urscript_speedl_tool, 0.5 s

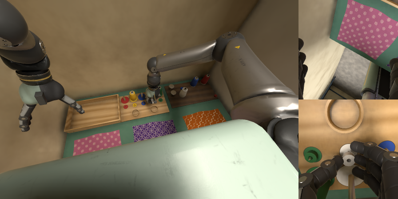R 24 642 371, 0 100 0, -98 0 -21, 15, tips 0 -16 144, 23 12 145, 0 16 147, -23 12 145. L -336 342 129, -22 91 -36, 82 37 43, 126, tips 0 76 145, 23 -74 147, 0 -74 147, -23 -74 147. Base. Head -12 60. Camera 1490, 0 87 50, 100 0 0

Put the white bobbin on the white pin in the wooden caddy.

speedl(in_tool([0.000, 0.001, 0.013, 0.00, 0.00, 0.00]), a=5) # right
rq_move(255) # right
set_thumb([0.000, 0.000, 0.000]) # right
set_index([0.000, 0.000, 0.000]) # right
set_middle([0.000, 0.000, 0.000]) # right
set_ring([0.000, 0.000, 0.000]) # right
speedl(in_tool([0.000, 0.000, 0.000, 0.00, 0.00, 0.00]), a=5) # left
rq_move(0) # left
set_thumb([0.000, 0.000, 0.000]) # left
set_index([0.000, 0.000, 0.000]) # left
set_middle([0.000, 0.000, 0.000]) # left
set_ring([0.000, 0.000, 0.000]) # left
set_base([0.000, 0.000, 0.000])
set_head([0.00, 0.00])
